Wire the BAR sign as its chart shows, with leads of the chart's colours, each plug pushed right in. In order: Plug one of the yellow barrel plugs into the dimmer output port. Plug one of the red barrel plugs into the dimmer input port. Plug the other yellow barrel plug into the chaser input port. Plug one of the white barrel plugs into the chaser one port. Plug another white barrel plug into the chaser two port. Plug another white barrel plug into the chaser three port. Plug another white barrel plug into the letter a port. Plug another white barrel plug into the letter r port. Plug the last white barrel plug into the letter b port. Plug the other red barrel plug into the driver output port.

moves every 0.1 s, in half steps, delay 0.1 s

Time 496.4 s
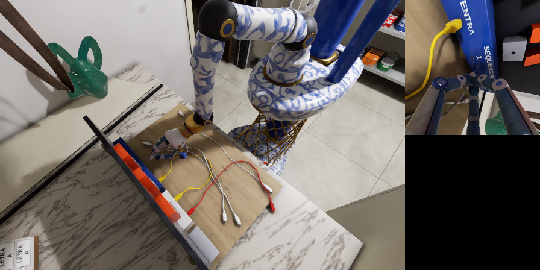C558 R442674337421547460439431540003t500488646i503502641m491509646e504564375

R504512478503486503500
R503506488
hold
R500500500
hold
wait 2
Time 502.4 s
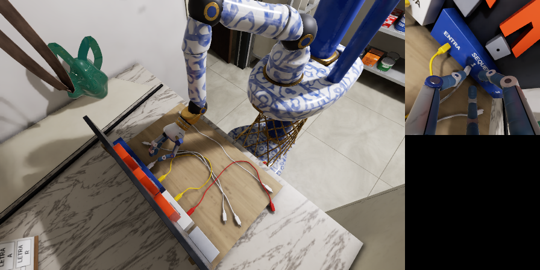C558 R444669337431544443428465560027t500478647i519510647m481511647e497564393

R514504533522532489500
R507504533517534490500
R499504533514536494500
R489502532510538494500
R479502529507540496500
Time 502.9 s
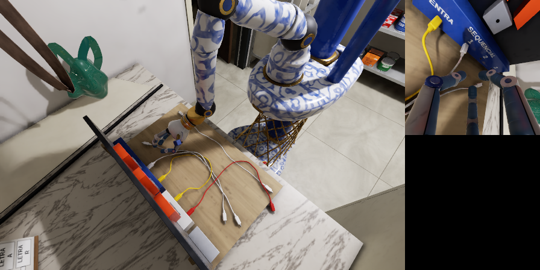C558 R446671347423557472444460573028t500478647i519510647m481511647e504556384

R473500528502540499500
R472500525502540501500
R471500515502540501500
R471502494502540501500
R475510487500538500500
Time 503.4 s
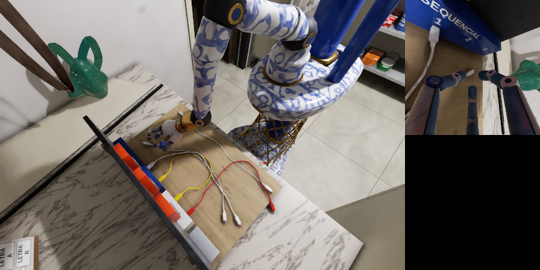C558 R438671354419558502473459587028t500478647i519511647m481511647e508557375

R480526497500534500500
R487532509500526500500
R492526514500518500500
R497516512500510500500
hold
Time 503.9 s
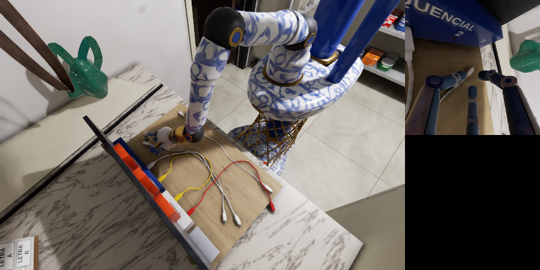C558 R434677355422559521494459591028t500478647i519511647m481511647e508566368

hold
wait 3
R498498499
hold
hold
hold
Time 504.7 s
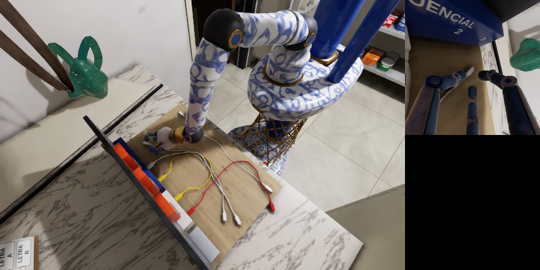C558 R434677356422559522495459591028t500478647i519511647m481511647e507567368

R491502504
R482506505
R472510511
R465514513
R470520512500498500500
R479524507
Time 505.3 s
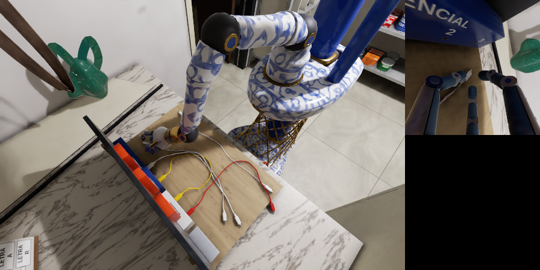C558 R429679358422559522495459591028t500478647i519511647m481511647e505570369

R491524504
R498520501
hold
R500502500
hold
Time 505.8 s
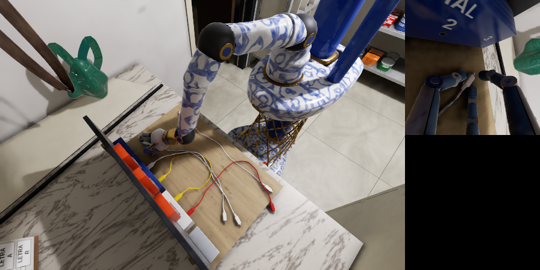C558 R426684358422559521494459591027t500478647i519511647m481511647e503575369

hold
R502504501500498500500t500506500i495498500m505497500
R504506499500496500500t500511500i490495500m510494500
R504506501t500504499i495497498m505497498
Rt500509495i487492493m513492493
R499502502t500513492i484491489m517489488
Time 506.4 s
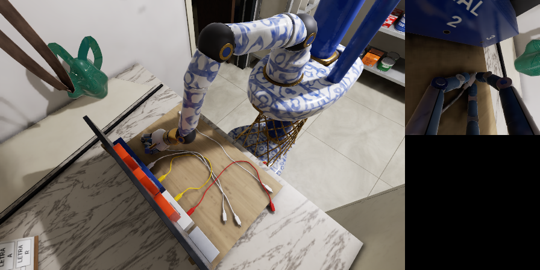C558 R426685358421559520493459591013t500485647i512507646m487508647e503575369

R500500500t500512495i488493493m514491492
R501490498500496500500t500509496i496498498m509491494
R502480494500490500500m510490494
R504468493502482501500m510489493
R505464491504478501500
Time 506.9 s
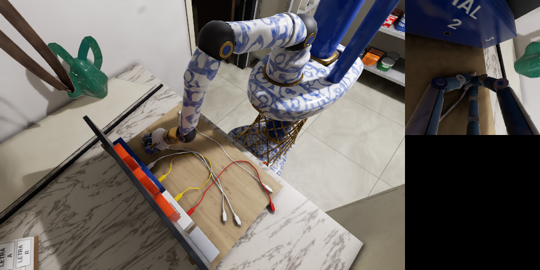C558 R426684358421559517489459591005t500487645i504502641m489509646e503573370

R505466491507472504500
R507474490510468507500
R508484492512466508500i496498498m510487492
R508490492514466508500i497498499m509488493
R508496494514468508500i497498498m510487492
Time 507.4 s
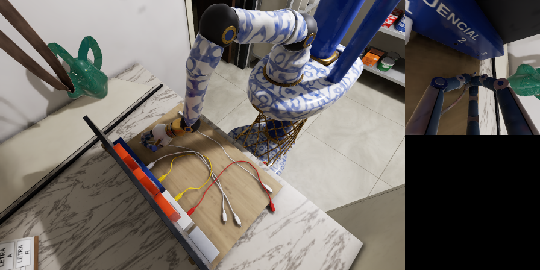C558 R428676355416554500469452582005t500487645i504502641m489508646e505566373

R508500494514468508500i498499499m510488493
R508502494514468508500
R508502494516468511500
R508500494516468511500
R508500492514468508500
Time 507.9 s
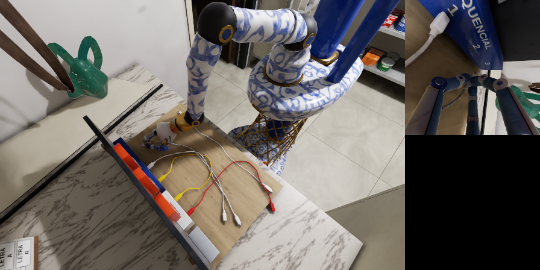C558 R430676352415549482451438561004t500487645i504502641m489507646e504566374

R508502488514468508500m509487493
R505502483514468510500
R502502480512470510500
R500502477509476507500
R501502482507482506500
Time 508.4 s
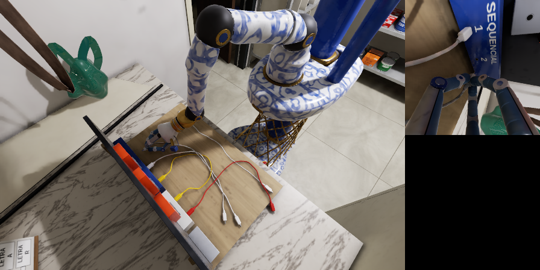C558 R432676348419545464443427537004t500487645i503502641m488507646e502568375

R500502485505488504500
R500500492
R501500498500498500500
Rt500510495i500499499m510487492
hold
